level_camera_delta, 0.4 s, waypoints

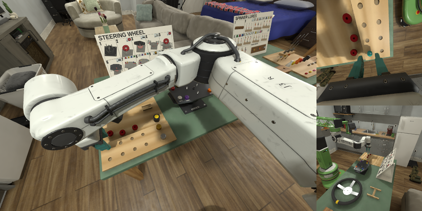R -195 373 136, 1 100 0, 39 0 -92, 34. Base. Camera 445, 0 78 63, 100 0 0

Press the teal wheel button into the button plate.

R494513497500500501500
